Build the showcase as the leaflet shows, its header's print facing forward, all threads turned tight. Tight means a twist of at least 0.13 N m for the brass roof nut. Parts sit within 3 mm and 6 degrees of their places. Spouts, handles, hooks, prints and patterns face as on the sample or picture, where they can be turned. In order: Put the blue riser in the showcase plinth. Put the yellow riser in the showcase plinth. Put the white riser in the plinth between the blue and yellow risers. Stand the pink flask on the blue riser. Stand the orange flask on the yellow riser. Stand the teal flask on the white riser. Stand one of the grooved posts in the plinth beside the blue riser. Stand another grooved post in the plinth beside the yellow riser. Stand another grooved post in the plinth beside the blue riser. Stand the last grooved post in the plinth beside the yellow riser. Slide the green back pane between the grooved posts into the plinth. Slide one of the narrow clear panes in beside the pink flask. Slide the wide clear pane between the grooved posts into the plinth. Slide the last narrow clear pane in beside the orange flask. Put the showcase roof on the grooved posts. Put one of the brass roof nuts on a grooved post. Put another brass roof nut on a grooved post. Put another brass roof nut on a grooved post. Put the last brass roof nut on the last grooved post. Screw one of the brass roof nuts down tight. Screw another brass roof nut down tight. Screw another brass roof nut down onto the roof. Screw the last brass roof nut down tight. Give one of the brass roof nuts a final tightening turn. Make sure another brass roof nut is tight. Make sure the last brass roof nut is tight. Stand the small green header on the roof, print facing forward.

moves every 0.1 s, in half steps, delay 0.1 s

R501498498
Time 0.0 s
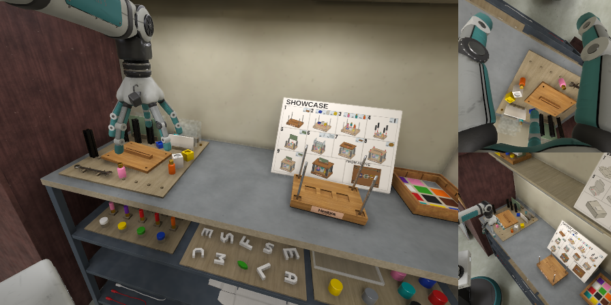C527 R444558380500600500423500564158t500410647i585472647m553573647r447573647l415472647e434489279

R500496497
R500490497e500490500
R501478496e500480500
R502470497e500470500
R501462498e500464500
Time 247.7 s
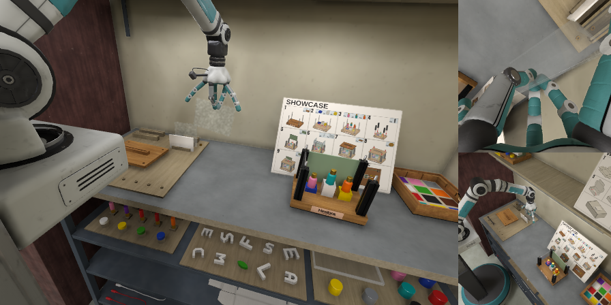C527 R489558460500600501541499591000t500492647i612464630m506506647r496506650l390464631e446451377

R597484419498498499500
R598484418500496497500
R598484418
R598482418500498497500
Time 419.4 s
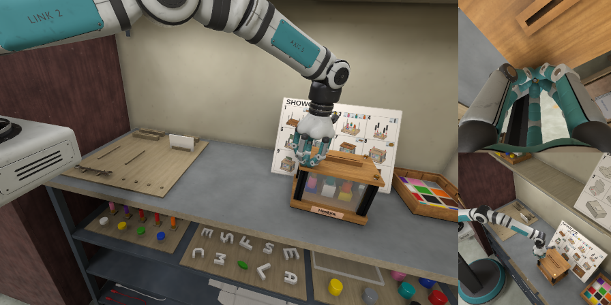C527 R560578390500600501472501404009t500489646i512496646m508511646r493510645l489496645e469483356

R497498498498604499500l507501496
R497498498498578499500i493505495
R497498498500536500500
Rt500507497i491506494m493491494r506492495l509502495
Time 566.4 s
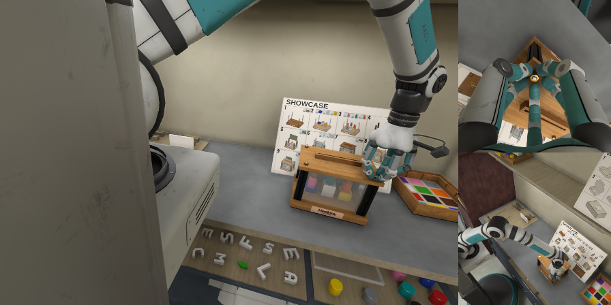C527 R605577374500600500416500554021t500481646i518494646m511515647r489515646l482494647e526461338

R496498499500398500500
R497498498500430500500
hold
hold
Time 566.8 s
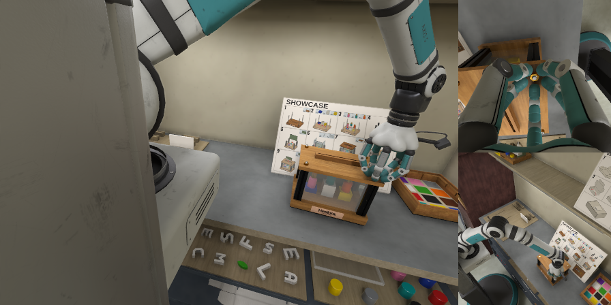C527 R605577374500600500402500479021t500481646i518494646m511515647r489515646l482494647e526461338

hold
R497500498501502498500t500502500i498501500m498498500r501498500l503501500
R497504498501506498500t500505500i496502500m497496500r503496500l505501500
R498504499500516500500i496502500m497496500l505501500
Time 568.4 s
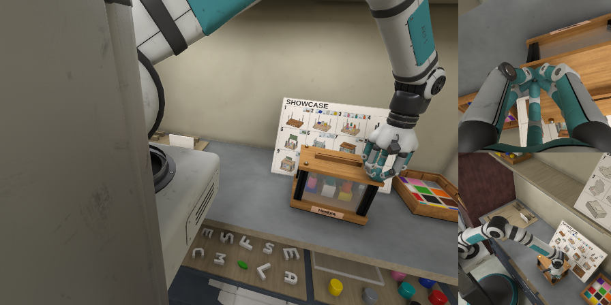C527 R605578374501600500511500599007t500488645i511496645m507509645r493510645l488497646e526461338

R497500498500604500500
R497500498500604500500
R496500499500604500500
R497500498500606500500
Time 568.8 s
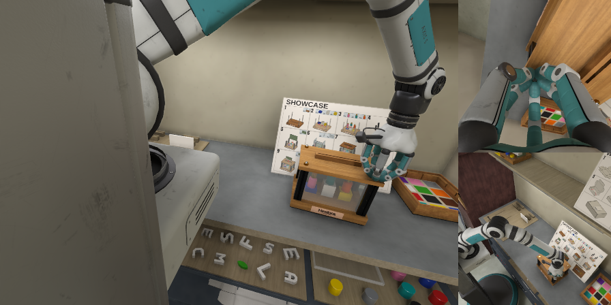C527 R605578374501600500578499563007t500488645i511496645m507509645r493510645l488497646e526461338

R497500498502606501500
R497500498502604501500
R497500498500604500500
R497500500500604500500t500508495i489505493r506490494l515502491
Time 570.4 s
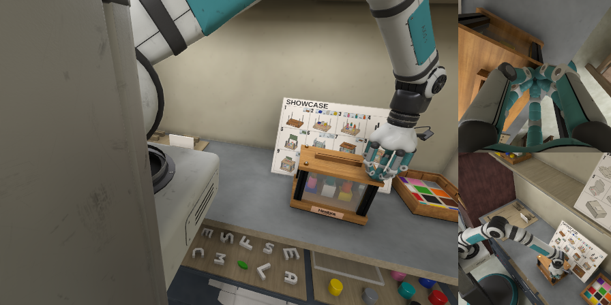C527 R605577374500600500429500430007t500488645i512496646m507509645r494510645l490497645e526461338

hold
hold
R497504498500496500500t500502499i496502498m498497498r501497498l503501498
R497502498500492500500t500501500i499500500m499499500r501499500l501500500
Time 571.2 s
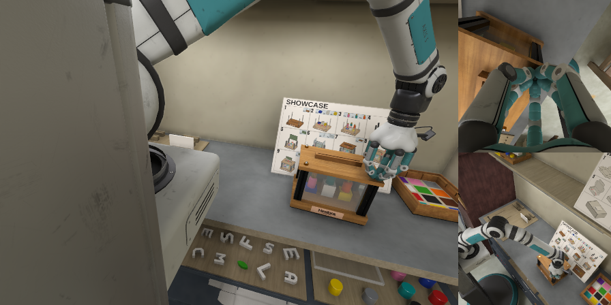C527 R605577374500600500430500429008t500488645i513496646m507510646r493510645l490496645e526461338

R498498499500398500500t500496500i504499500m502503500r498503500l495499501
R498496499500396500500t500495501i504498500m503504501r497504501l494498501
R497496498500396500500t500495501m503504501l495498501
R497496498500394500500i503499501m502503501r498502501
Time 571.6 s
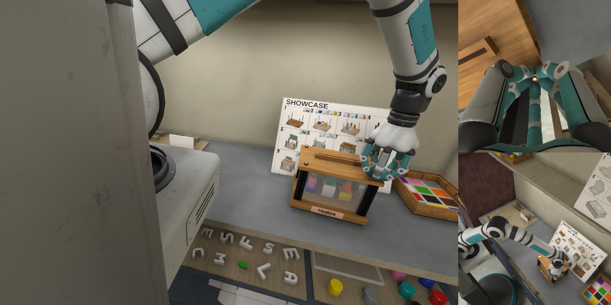C527 R605577374500600500497500400016t500483646i516495646m509513646r491513646l485495645e526461338

R497498498500394500500r498501501
R498498499500396500500l499500501
R498498499500396500500
R498498499502396501500
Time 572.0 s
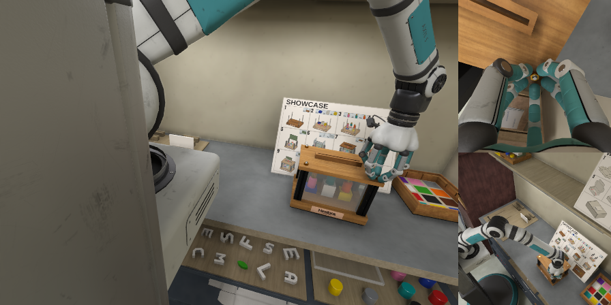C527 R605577374500600500562500421020t500481646i518494647m511515646r489515646l483494646e526461338

R497498498502396501500
R497498498500396500500
R497496500500396500500
R497496500500396500500
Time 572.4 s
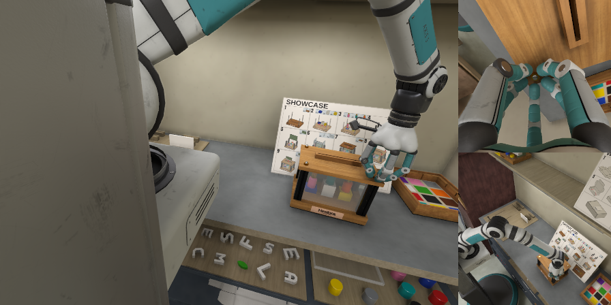C527 R605577374500600500599500488020t500481646i518494647m511515646r489515647l482494647e526461338

R497498498500396500500
R497498498500396500500
R498498499501396498500
R498498499501394498500
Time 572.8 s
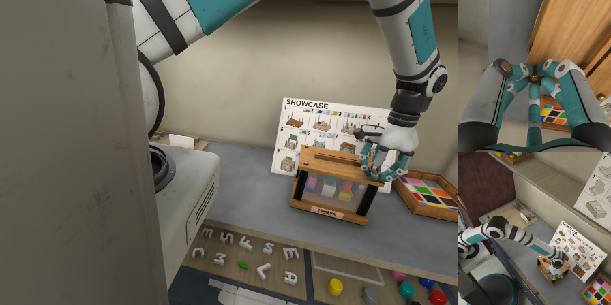C527 R605577374500600500572500569020t500481646i518494647m511515646r489515647l482494647e526461338

R497498498500394500500
R497498498500396500500
R498498499500396500500
R498496499498396499500
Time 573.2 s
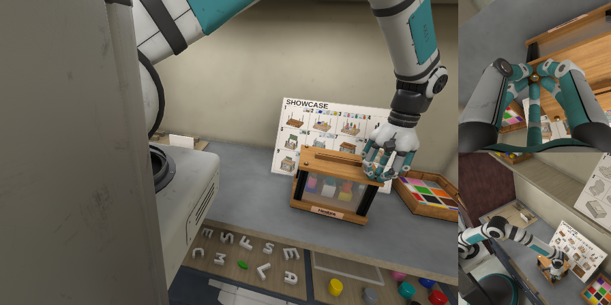C527 R605577374500600501502500600020t500481646i518494647m511515646r489515647l482494647e526461338

R497496500498396499500
R496498499500396500500
R497498498500396500500
R497498498500396500500
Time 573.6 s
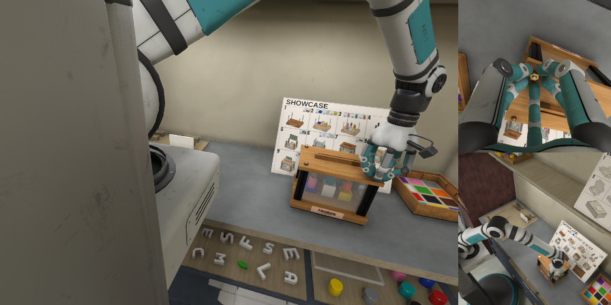C527 R605577374500600500431500572020t500481646i518494647m511515646r489515647l482494647e526461338

R498498499500396500500
R498498499500396500500
R497498498500396500500
R497496498500422500500
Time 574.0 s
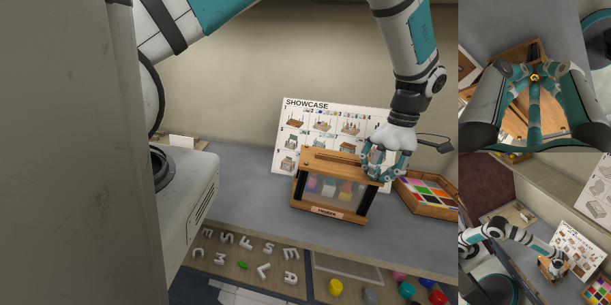C527 R605577374500600500400500502020t500481646i518494647m511515646r489515647l482494647e526461338

R497496498501464498500
hold
R498498499
Ri499500500l501500500
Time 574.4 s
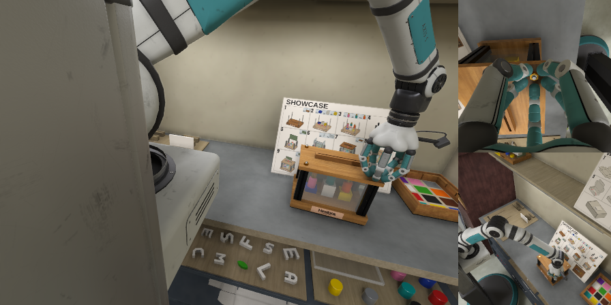C527 R605577374501600500403501477020t500481646i518494647m511515646r489515647l482494647e525461338

R498500499500502500500t500503500i496501500m498497500r502497500l504501500
R498504499500504500500t500505500i495502500m497496500r503496500l505502500
R497506498500512500500i495502500r503496500l505502500
R496502499500520500500t500502499i496501498m498497498r503497498l504501498
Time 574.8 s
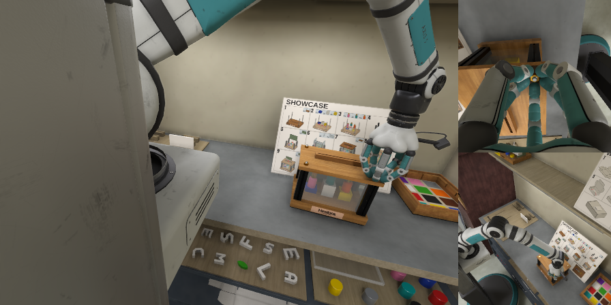C527 R605577374501600500402501479014t500485646i514495647m509512647r491512647l485496647e526461338

R497504498500546500500t500507496i488504493m493490493r507490493l513503493
R497504498502578501500t500512493i482506488m489485489r511485488l518505488
R497500498502598501500t500510494i485506490m490488490r509487490l515505490
R498500499500606500500t500510494i484506489m490487490r510486490l516505489
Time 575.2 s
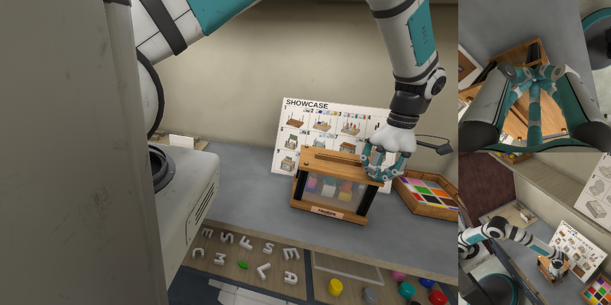C527 R605578374500600501402500522006t500489644i510495645m507509645r494509644l490496645e526461338

R498506499499606502500t500505497i488506492m492491493r507490493l511504493
R498506499499606502500t500505497i487506491m492490492r508489492l513504492
R497506498500606500500
R497506498500606500500
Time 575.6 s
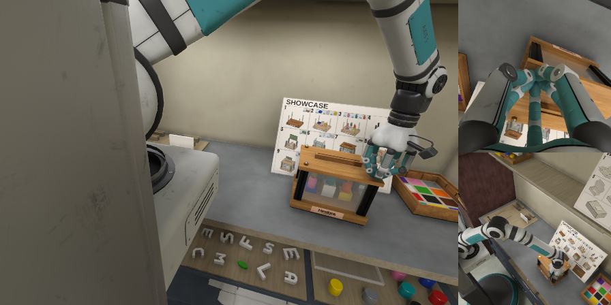C527 R605577374500600500447500585001t500492643i509496644m506507644r495507644l492498644e526461338

R497506498500606500500r507490492l512504492
R497506498500606500500i487504492
R497506498500606500500
R497506498500606500500l511504492
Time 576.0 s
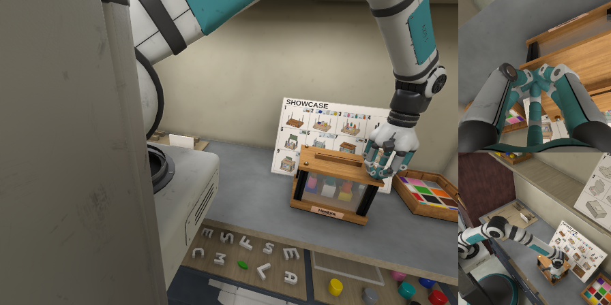C527 R605577374501600500522500598001t500492642i509496644m507507644r495507644l492497644e526461338

R497506498502606501500t500504498i488505492m492491493r506491493
R496506499502606501500t500496502i499500500m499501500r499500501l500499500
R496506499500606500500t500501500i493502496m496496497r503495497l506502497
R497506498499604502500t500504498i489504493m493492494r506491494l512504493
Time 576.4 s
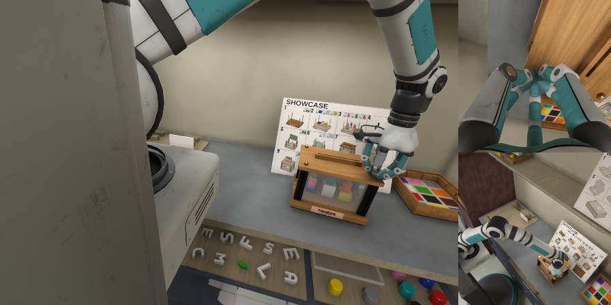C527 R605577374501600500585499553003t500491643i509496644m506507644r495508644l491497644e526461338

R497508498500604500500t500501500i495502497m496496497r502495497l506502497
R496508499500606500500m497498498r502497498l505501497
R496508499502606501500i495503497m496497498r502496498l506502497
R497508500502606501500t500499500i497502498m497499499r502497498l504501498
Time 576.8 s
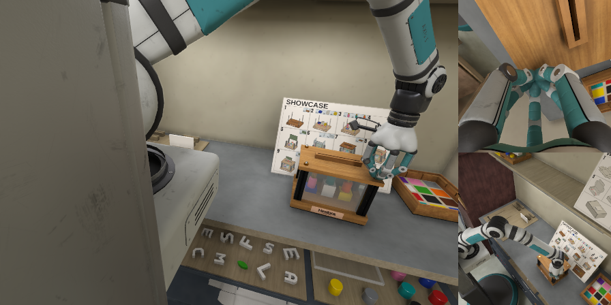C527 R605577374500600500598500478002t500491644i509497644m507507644r495508644l491498644e526461338

R496508499500606500500
R497508500500606500500t500501500i495502498m497497498r502496498l505501498
R497506500500606500500i496501498m497498498r502497498
R497506500500606500500i496502498r502496498
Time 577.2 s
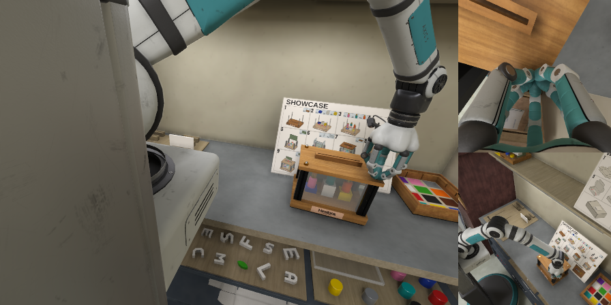C527 R605577374500600500553500415002t500490644i509497644m506507644r495508644l491498644e526461338

R497508500500606500500i495502497m497497497r502495497l506501497
R498508499500606500500i496502498m497498498r502496498l505500498
R498508499500606500500
R498508499500606500500
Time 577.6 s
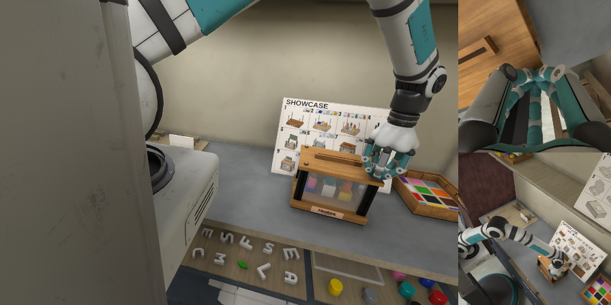C527 R605577374500600500488500401003t500491644i509497644m506507644r496509644l491498644e526461338

R498508499500606500500
R498508499500592500500
R498508499500554500500
Ri496501498
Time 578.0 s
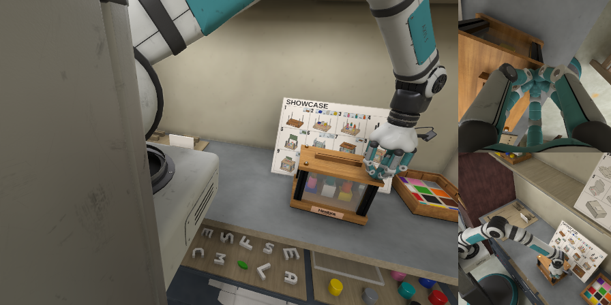C527 R605577374500600500421500439003t500490644i509497644m506508644r495508645l491498644e526461338

hold
hold
R497506498500498500500i496501498m497496498l504501498
R497504498500494500500t500498500i500500499m499499500r500498499l499500500
R498500499500486500500t500494501i505498501m503504501r496503500l494498501
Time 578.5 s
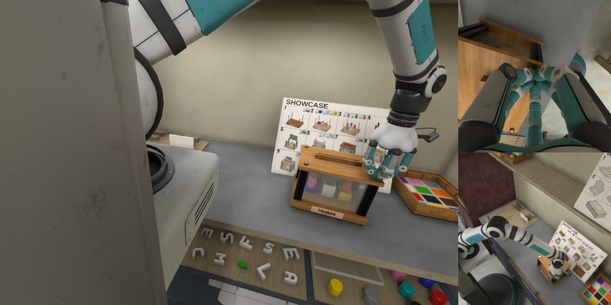C527 R605577374500600500419500441005t500489645i509497644m507509645r494509645l492497644e526461338

R498498499500472500500t500493501i508498501m504506501r495506501l491497502
R497496498500442500500i507498502m504506501l492498502
R497496498500412500500t500497501
R497496498500398500500m501502501
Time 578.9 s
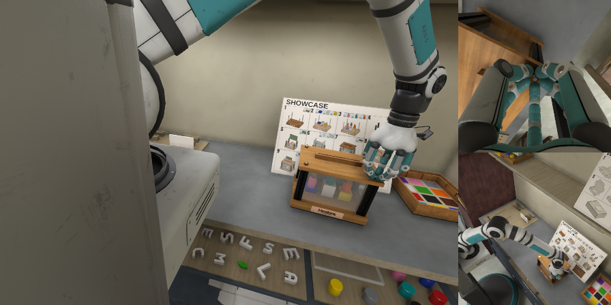C527 R605577375500600500430500429016t500483646i515495645m509513646r491513646l486495646e526461338

R497498498500396500500
R498498499500396500500
R498498499500396500500
R497498498500396500500
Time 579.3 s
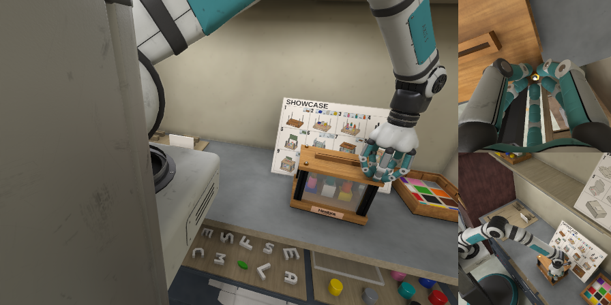C527 R605577374500600500498500400021t500481647i518494646m511515647r489515646l482495647e526461338

R497498498500396500500
R498496499500396500500
R498496499500396500500
R497498498502394501500
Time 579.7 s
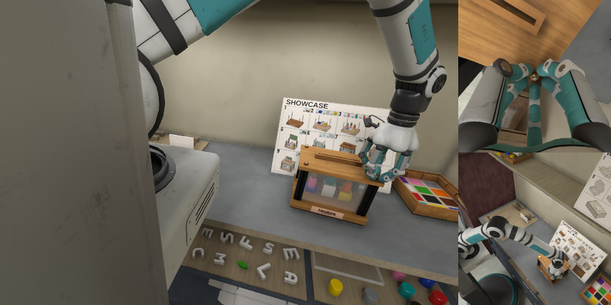C527 R605577374500600500576500435021t500481647i518494647m511515647r489515646l482495647e526461338

R497498498502394501500
R498498499500396500500
R498498499500396500500
R496498499500396500500
